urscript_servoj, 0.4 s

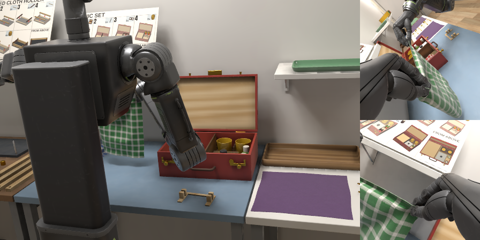R joints 7 16 -40 139 -9 -64 42, 431 13 1099, 46 44 -77, 82 12 56, 0, tips 13 33 105, 20 39 104, 6 40 107, -8 36 47, -18 35 43. L joints 61 71 -62 108 120 -68 -62, 430 227 1098, 0 -14 -99, 0 99 -14, 0, tips 12 -34 105, 21 -38 104, 5 -42 107, -9 -36 47, -18 -35 43. Torso joints 840. Base. Camera -972 -643 1468, 90 32 -29, 30 -95 -8
servoj([0.1183, 0.2709, -0.6988, 2.4174, -0.1573, -1.1086, 0.7393]) # right
rq_move(255) # right
set_thumb([0.013, 0.033, 0.105]) # right
set_index([0.020, 0.039, 0.104]) # right
set_middle([0.006, 0.040, 0.107]) # right
set_ring([-0.008, 0.036, 0.047]) # right
set_little([-0.018, 0.035, 0.043]) # right
servoj([1.0608, 1.2348, -1.0879, 1.8925, 2.0898, -1.1902, -1.0806]) # left
rq_move(255) # left
set_thumb([0.012, -0.034, 0.105]) # left
set_index([0.021, -0.038, 0.104]) # left
set_middle([0.005, -0.042, 0.107]) # left
set_ring([-0.009, -0.036, 0.047]) # left
set_little([-0.018, -0.035, 0.043]) # left
set_torso([0.840])
set_base([0.000, 0.000, 0.0000])

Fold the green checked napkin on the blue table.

servoj([0.1360, 0.3493, -0.6175, 2.4121, -0.0451, -1.0680, 0.7393]) # right
set_thumb([0.016, 0.058, 0.094]) # right
set_index([0.016, 0.029, 0.100]) # right
set_middle([0.003, 0.027, 0.099]) # right
set_little([-0.018, 0.034, 0.043]) # right
servoj([1.0896, 1.1405, -1.0989, 1.8607, 2.0362, -1.1843, -1.0145]) # left
set_thumb([0.015, -0.058, 0.094]) # left
set_index([0.017, -0.030, 0.100]) # left
set_middle([0.004, -0.030, 0.100]) # left
set_base([-0.013, 0.020, 0.0001])
